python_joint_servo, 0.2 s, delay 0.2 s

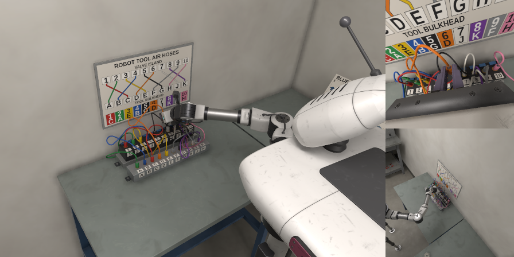R joints 44 98 -93 97 -129 51 63, 950 63 203, 81 12 -58, 14 -99 -1, 12. Torso joints 621. Base. Camera -145 543 1025, 69 -40 -60, -46 -88 6
arm.servo_j([0.774, 1.711, -1.621, 1.685, -2.244, 0.888, 1.095])
arm.gripper.move(0.012)
torso.move(0.621)
base.move(0.000, 0.000, 0.000)

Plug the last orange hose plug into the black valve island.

arm.servo_j([0.749, 1.594, -1.688, 1.646, -2.462, 0.819, 1.184])
arm.gripper.move(0.000)
base.move(0.000, 0.000, 0.001)
